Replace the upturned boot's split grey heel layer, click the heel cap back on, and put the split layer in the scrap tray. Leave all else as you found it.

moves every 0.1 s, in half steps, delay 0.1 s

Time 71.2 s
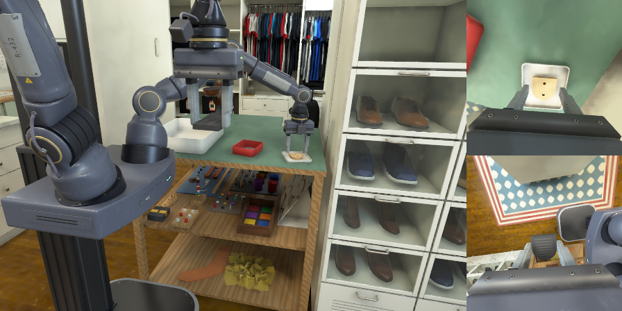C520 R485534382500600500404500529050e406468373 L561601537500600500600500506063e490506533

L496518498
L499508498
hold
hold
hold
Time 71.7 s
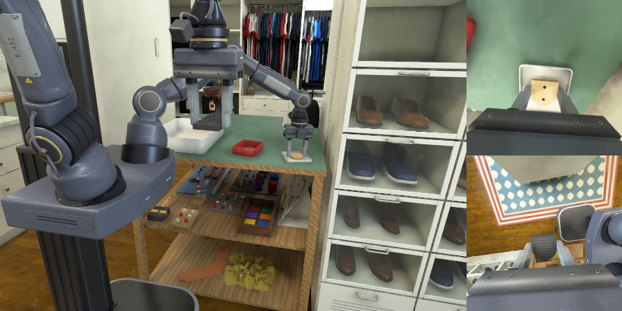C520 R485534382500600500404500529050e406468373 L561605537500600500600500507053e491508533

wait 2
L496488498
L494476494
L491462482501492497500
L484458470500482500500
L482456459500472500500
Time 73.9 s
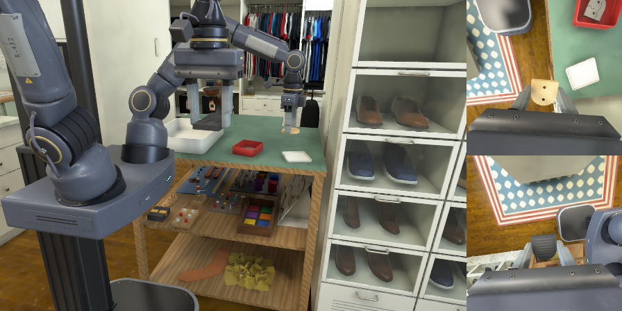C520 R485534382500600500404500529050e406468373 L545567500501600500539499592052e473480515

L475462449498458501500
L477462451498460501500
L477462451500460500500
L477462448500460500500
L475464449500458500500
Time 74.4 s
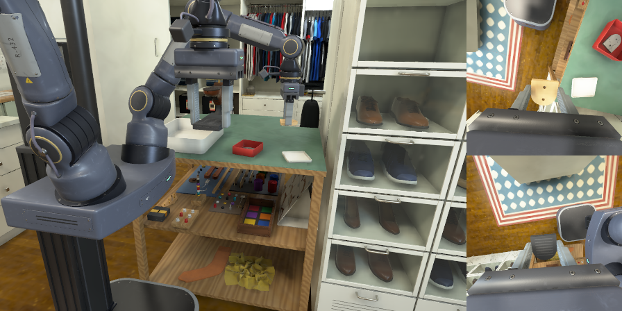C520 R485534382500600500404500529050e406468373 L540557487500600500503500600052e468476510

L475464449500458500500
L477464451500460500500
L477462448500458500500
L476464446500458500500
L475466445500458500500
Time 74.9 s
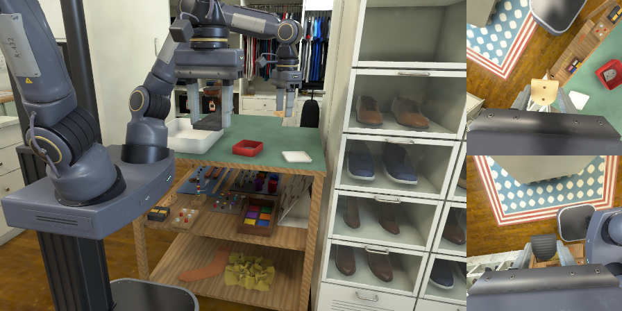C520 R485534382500600500404500529050e406468373 L534547475500600500467500594052e464473504

L476468446500460500500
L476468446500460500500
L475470445500460500500
L474472447500460500500
L478476452500468500500
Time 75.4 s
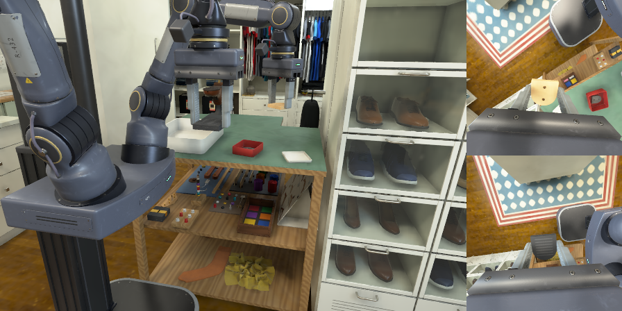C520 R485534382500600500404500529050e406468373 L528539461500600500436500577052e460471498

L482482462500478500500
L489492476500488500500
hold
hold
hold
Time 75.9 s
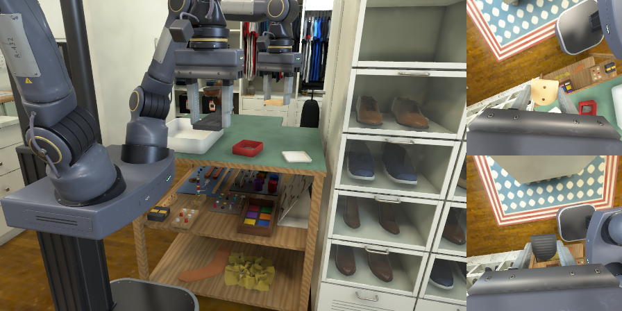C520 R485534382500600500404500529050e406468373 L526536455500600500425500567052e459471494

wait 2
B496500500
B489501500
B480502500
B472503499
B465504499
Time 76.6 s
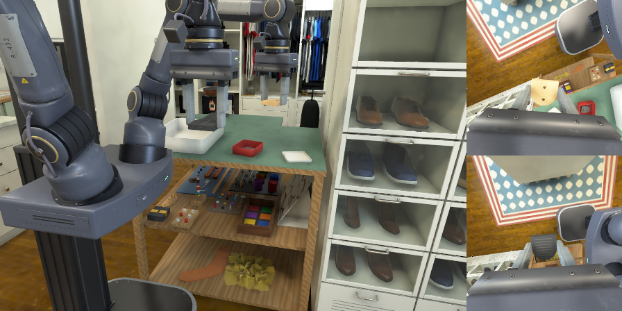C520 R482534383500600500404500529050e402468374 L522536456500600500426500567052e455470496

B458504499
B451505500
B444506500
L494498499 B440506499
B436506499
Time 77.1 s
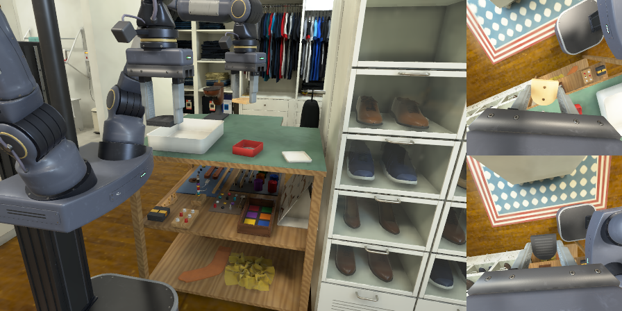C520 R459534390500600500404500529050e380468381 L500536463500600500426500567052e433470502

B431507499
B428508499
B425508499
B424508498
B424507499
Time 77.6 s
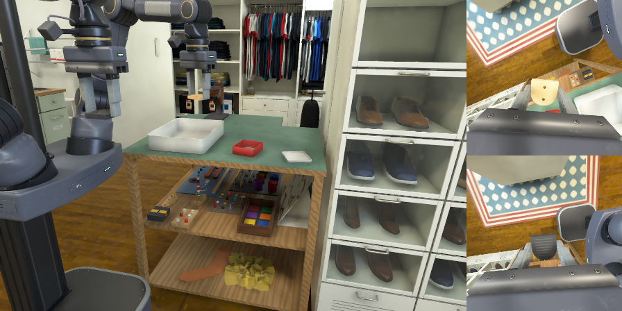C520 R425534401501600500404501529050e347468392 L466536474500600500426500567052e400471513

B426507499
B426508499
B431508499
B433507499
B438506499
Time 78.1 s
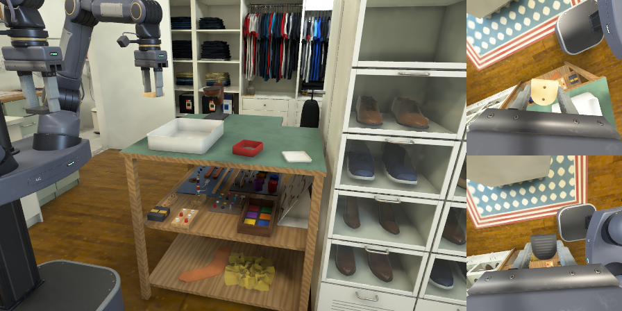C520 R385534413500600500405500530050e303468406 L427536486500600500426500568052e357471527

B444505499
B449505500
B455505500
B462504500
B470503499
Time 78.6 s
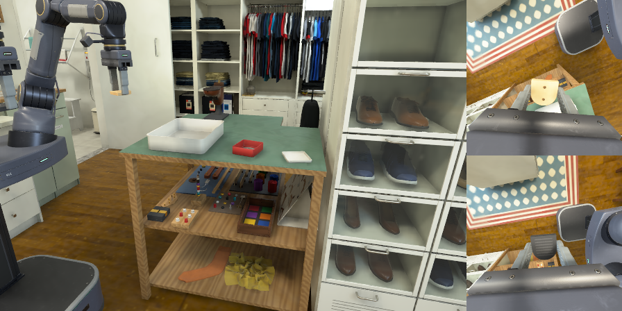C520 R360534420501600500405501530050e283468413 L401535493501600500426500568052e337471533

B478502499
B486501500
hold
B499502500
B501507499
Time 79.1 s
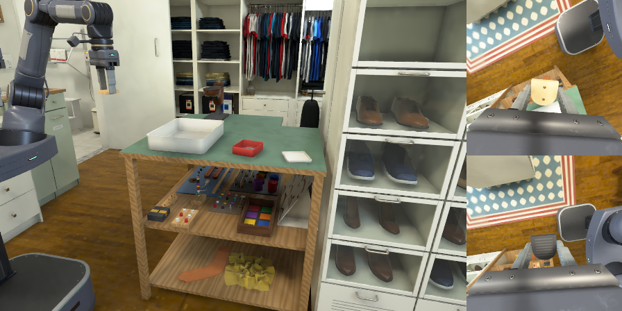C520 R351534424501600500405501530050e274468416 L392536496500600500426500568052e328471536

B500512500
B500517500
B500521500
B501525499
B501529499
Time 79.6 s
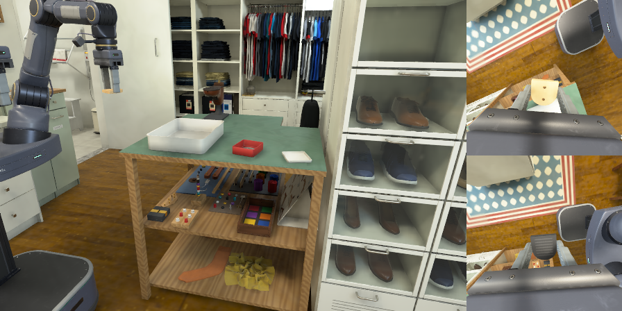C520 R352534430501600500405501530050e276468422 L394536503500600500426500568052e329471543

B502533499
B502539500
B501543500
B501548500
B502551499
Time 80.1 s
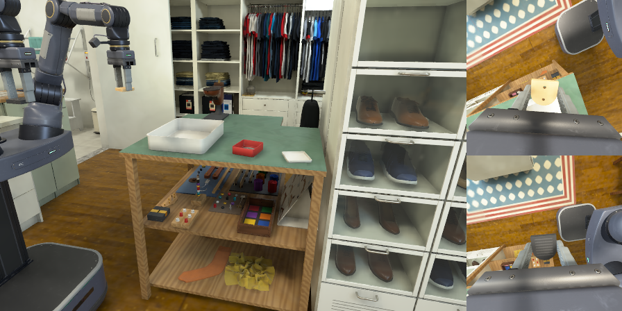C520 R358535447500600500405500530050e280468440 L399536519500600500427500568052e333470561

B502555499
B502559499
B502561500
B502564500
B502568499
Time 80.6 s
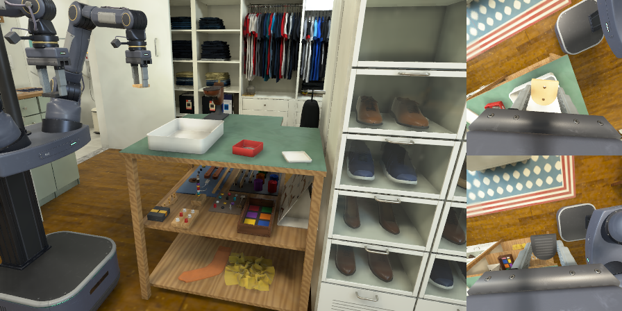C520 R364534474500600500405500531050e286468467 L406536547500600500427500568052e340470589

B503569499
B503572499
B503574499
B502576499
B502576499
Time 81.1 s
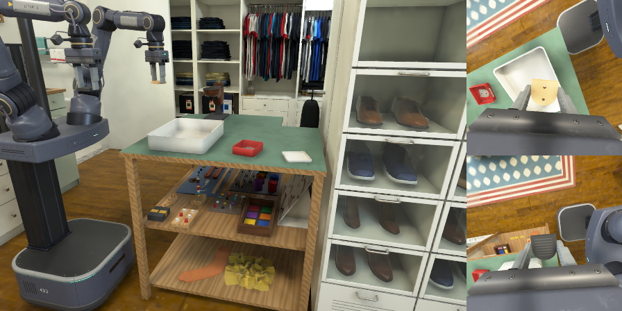C520 R374535509500600500405500531050e296468502 L416536581500600500427500568052e350470624

B502577499
B503580499
B503580499
B503580499
B503580499
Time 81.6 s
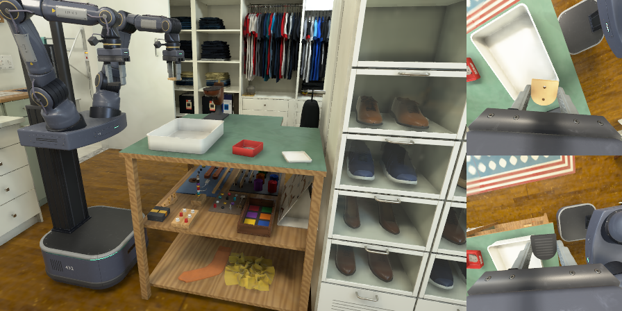C520 R384534547500600500405500531050e306468541 L426536619500600500427500569052e360470662

B503581499
B503578499
B502578499
B502576500
B502577500
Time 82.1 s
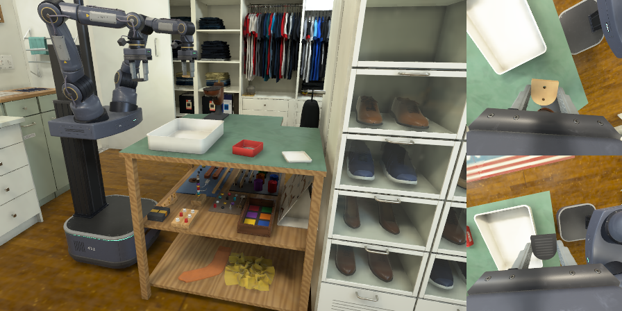C520 R394534587500600500405500532050e316468580 L437536659500600500427500569052e371470701

B503575499
B503573499
B503569499
B502569499
B502564499
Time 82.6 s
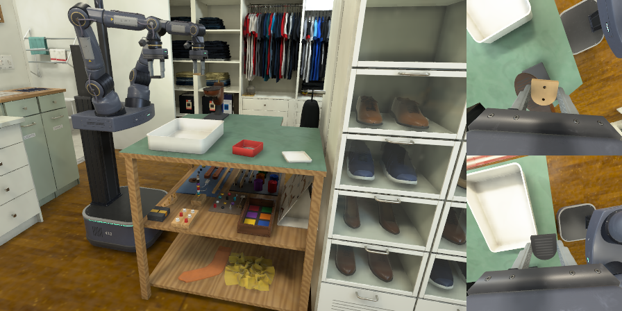C520 R404535623500600500405500532050e326468617 L447536694500600500428500569052e381470738

B502561500
B502559499
B502554499
B502551499
B502546500
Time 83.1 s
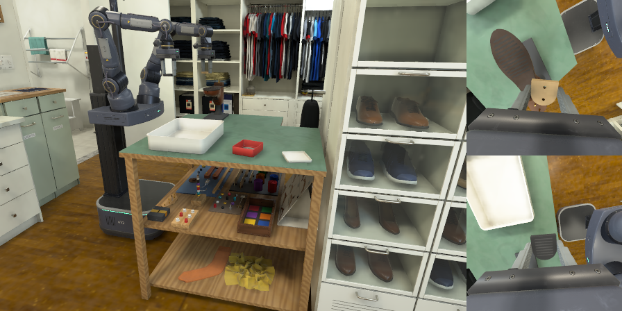C520 R412534653500600500405500532050e334468647 L455536724500600500428500569052e390470768

B501543500
B501540500
B501535499
B501530499
B501526500
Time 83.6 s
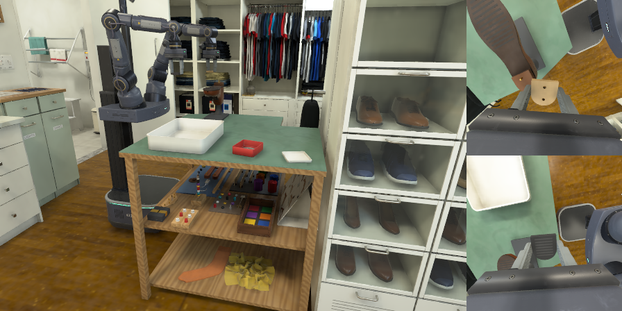C520 R418534674500600500405500532050e340468667 L461536745500600500428500569052e396470788

B501521500
B501516500
B500512500
B500507500
hold
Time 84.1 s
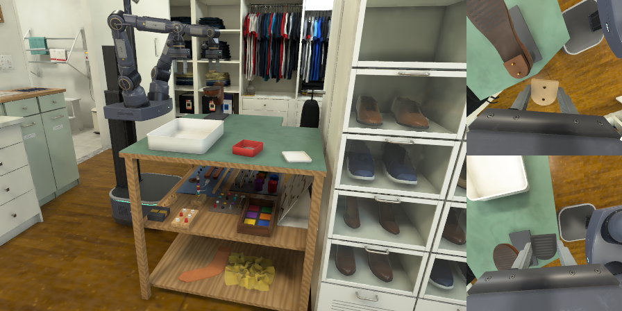C520 R421534684500600500405500532050e343468678 L464536755500600500428500569052e399470799

hold
hold
hold
hold
L503500491500494500500
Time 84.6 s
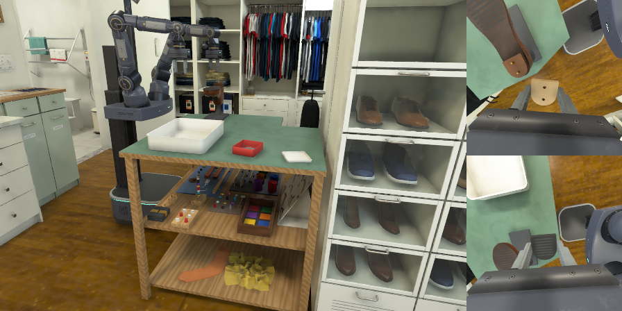C520 R421534684500600500405500532050e343468678 L464536755500600500428500569052e399470799

L507504478500486500500
L514508467500476500500
L516508463499470498500
L517508460499466498500
L517510457499464498500
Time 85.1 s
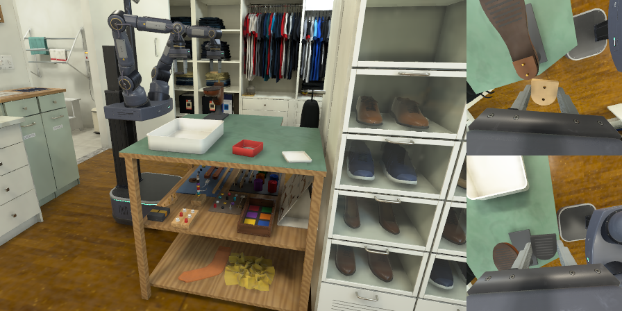C520 R421534684500600500405500532050e343468678 L467538748500600500417500555052e402473793

L515512458500464500500
L517514460500464500500
L516516463500470500500
L515518466499476498500
L509522477499484498500
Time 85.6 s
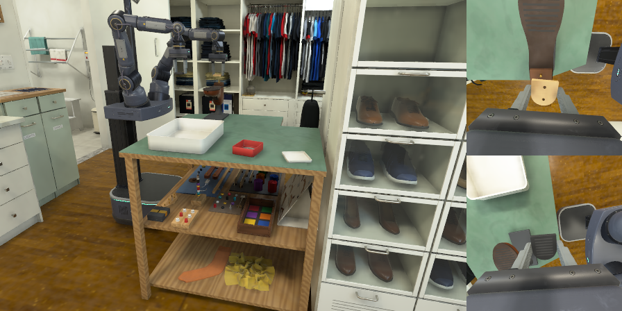C520 R421534684500600500405500532050e342468678 L472542738500600501404500529052e406478782

L503522491
L500512500
hold
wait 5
L498498504
L499498506
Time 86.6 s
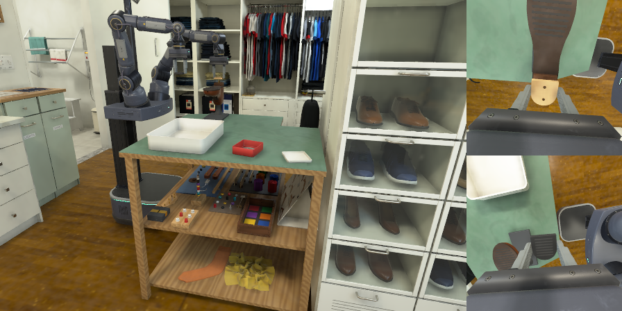C520 R421534684500600500405500532050e342468678 L473545735501600500403500524052e408480779

hold
L499498503
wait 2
L498502501
L498506501500498500500
L497510502
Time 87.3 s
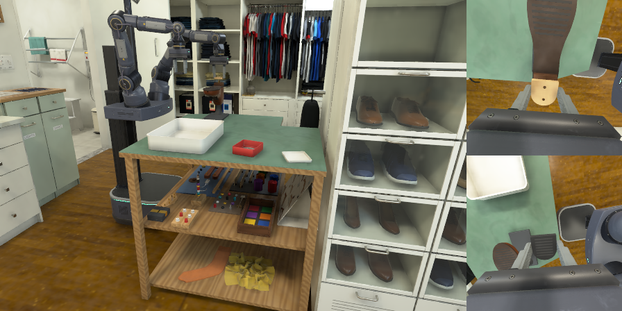C520 R421534684500600500405500532050e342468678 L473545736501600500403500524052e408480780

L497512502
L497512502
L499514503
L499514503
L499514503
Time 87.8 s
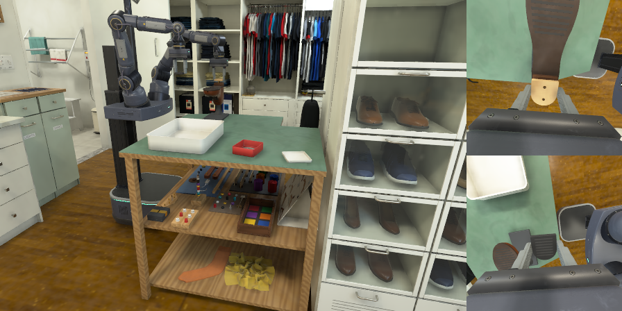C520 R421534684500600500405500532050e342468678 L473549735500600500403500523052e408480779

L499512503
L499508503
L499504503
hold
hold
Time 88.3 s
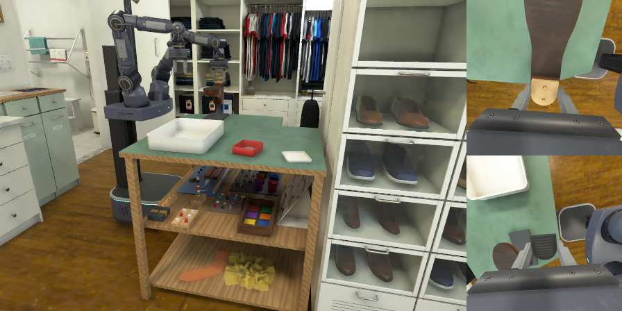C520 R421534684500600500405500532050e342468678 L473551735500600500403500523052e409481779

L499500503500500500516
hold
hold
hold
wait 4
L498484501
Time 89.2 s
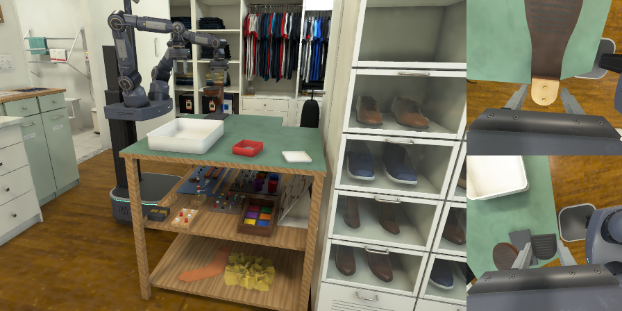C520 R421534684500600500405500532050e342468678 L473552736500600500403500523068e409481779

L497470502
L491458511
R501498504 L481460525
R509498513 L464468551
R523500528 L445478573
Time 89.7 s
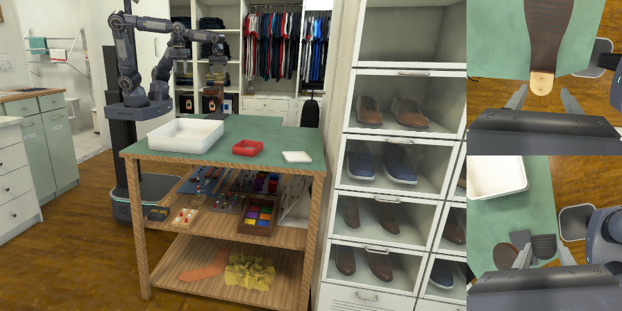C520 R421534684500600500405500532050e343468678 L471544739500600500403500523068e406479781

R546502551500498500500 L437490586
R566502569 L435496589
R578504580500496500500 L436500588
R581504585499494498500 L433502591
R581504585499494498500 L437502586
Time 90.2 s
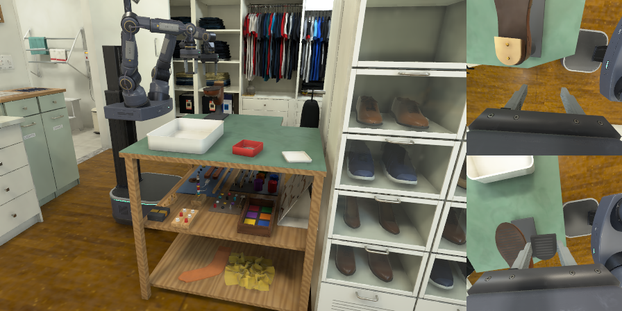C520 R436535699500600500405500530050e358470678 L455542760500600500403501523068e392467800

R581504585501494497500 L439500582
R580506584502494499500 L455500562
R580508584 L469500540
R582510582500496500500 L485498517
R579514579499496498500 L494498506
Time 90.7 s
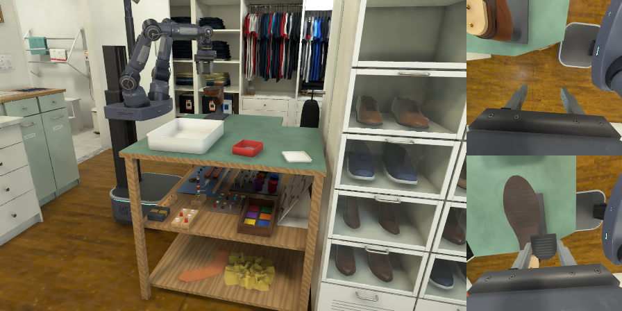C520 R457537721500600500403500526050e383478688 L444543776500600500403500523068e381465818

R574520575501496497500
R563526566
R541528543
R519528521
R503516505
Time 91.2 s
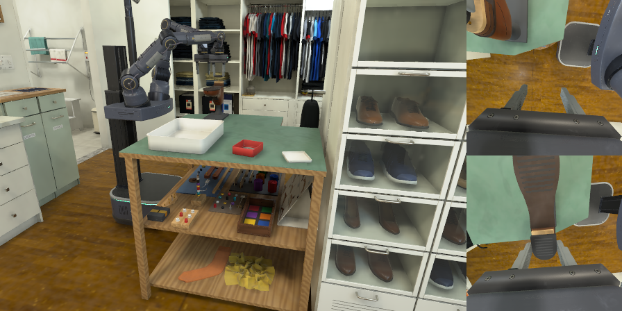C520 R473543736500600500403500524050e401490703 L444543776500600500403500523068e380465818

hold
R496498498
hold
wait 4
R496498498 L496498498
hold
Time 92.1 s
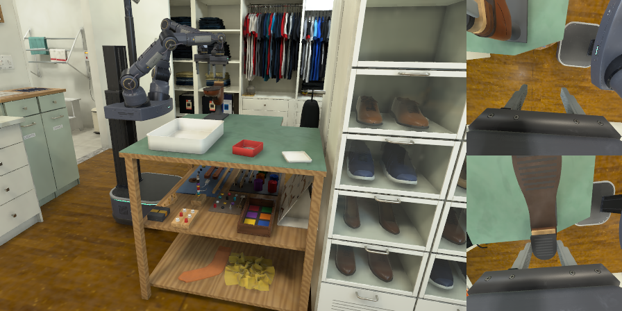C520 R473545736501600500403501524050e401490703 L444543776500600500403500523068e380465818

hold
hold
R497504499
R496508498500498500500
R496510498
R498510497
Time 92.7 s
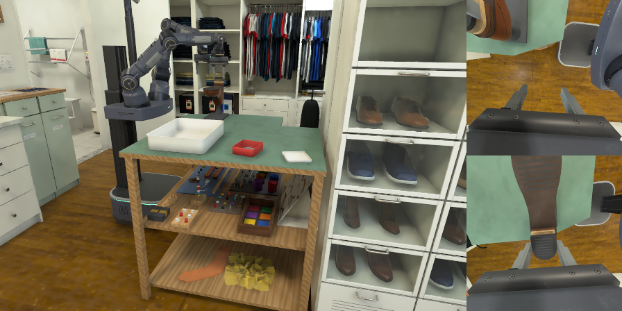C520 R473546736501600500403500523050e401490703 L443543776500600500403500523068e380465818

R496512498
R497512499
R497512499
R497514499
R497518499
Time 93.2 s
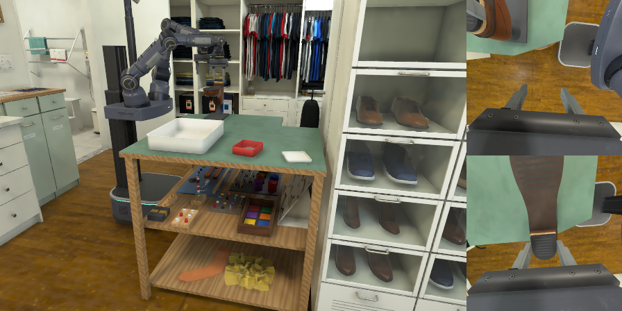C520 R473549736501600500403501523050e401490702 L443543776500600500403500523068e380465818

R497524499 L499500498
R497528499
R497530499
hold
hold
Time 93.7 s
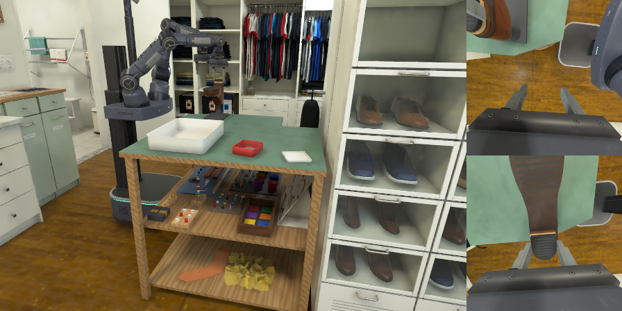C520 R473549736501600501403501523050e401490702 L443543776500600500403500523068e380464818

R497522499
R497514499
R497506499
R497498499
R497496499
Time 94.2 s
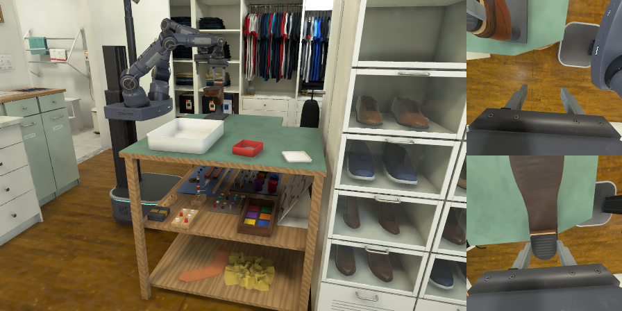C520 R473549736501600500403501523050e402490702 L444543776500600500403500523068e380465818

hold
hold
R497496499500500500526
hold
hold
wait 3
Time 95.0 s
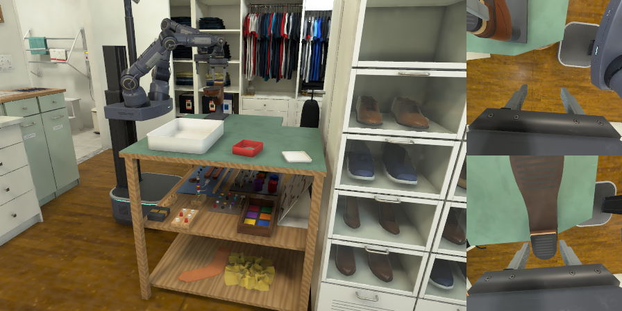C520 R473549736501600500403501523075e401490702 L444543776500600500403500523068e380465818

hold
R497500499
R497490499
R497474499
R484456506
R461444517
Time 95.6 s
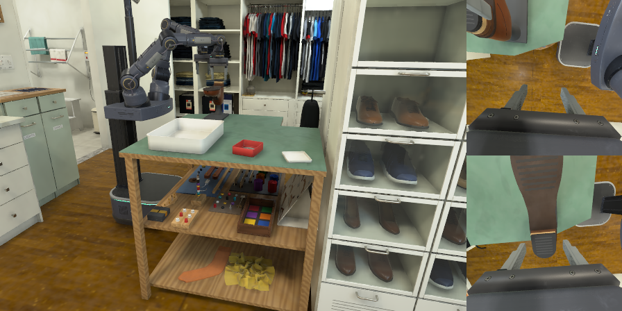C520 R473547736501600500403501523076e401490703 L444543776500600500403500523068e380465818

R433444530
R413454539
R414470536
R434482527
R462490516
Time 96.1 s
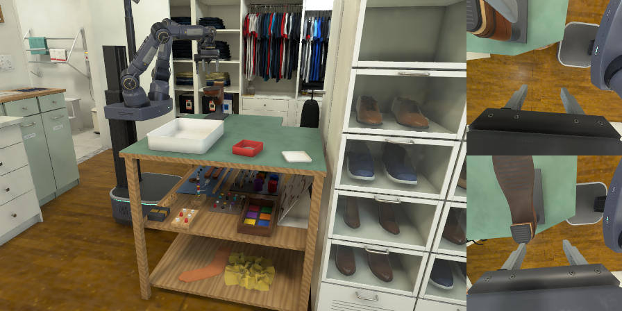C520 R457535743501600500403501523076e390480701 L443543776500600500403500523068e380465818

hold
R489496509499498498500
hold
hold
hold
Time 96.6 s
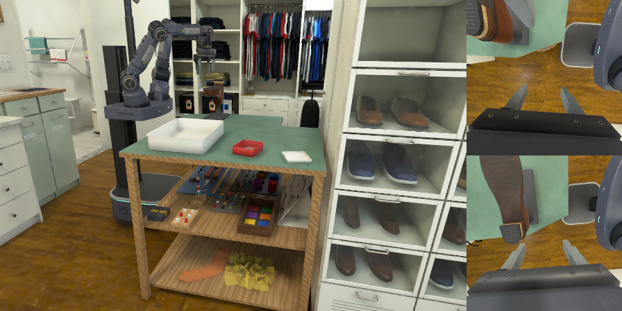C520 R453534745498600501403498524076e388478701 L443543776503600498404504526068e379465821

hold
hold
hold
hold
hold
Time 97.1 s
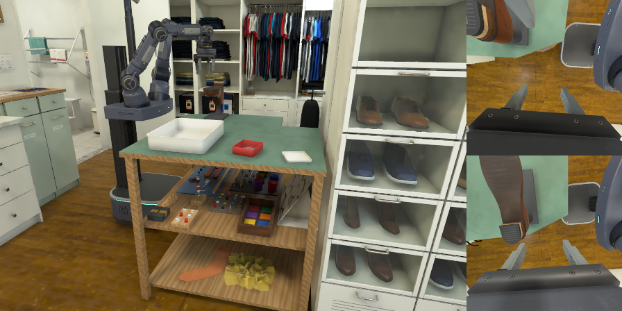C520 R453534745498600501403498524076e388478701 L443543776503600497404504526068e379465821

hold
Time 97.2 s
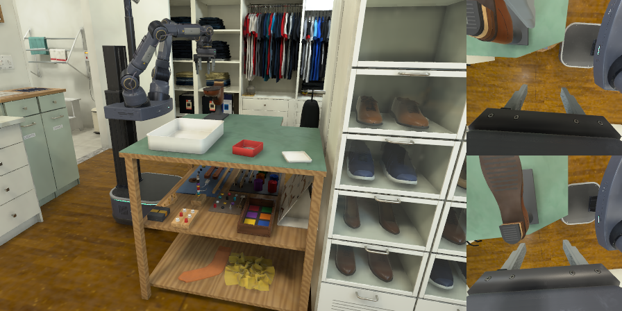C520 R453534745498600501403498524076e388478701 L443543776503600497404504526068e379465821

hold
hold
hold
hold
hold
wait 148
done
